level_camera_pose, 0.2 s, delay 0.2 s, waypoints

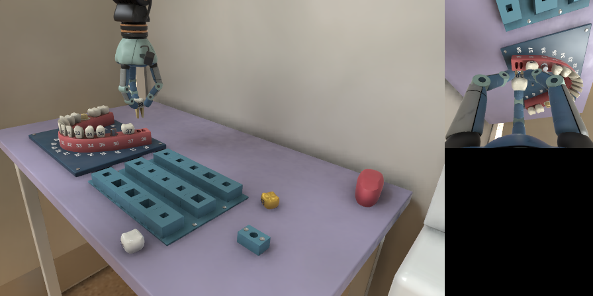R -197 208 752, 0 100 1, -100 0 -3, 27, tips 0 -17 146, 15 9 147, -25 14 148. Base. Camera 335, 1 40 92, 100 -4 0
R451552438500600501400500497027t500500500i500500500m500500500 B500500500

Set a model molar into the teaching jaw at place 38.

R451554438500600501400500497013t500502499i496500498m507496498 B501500501
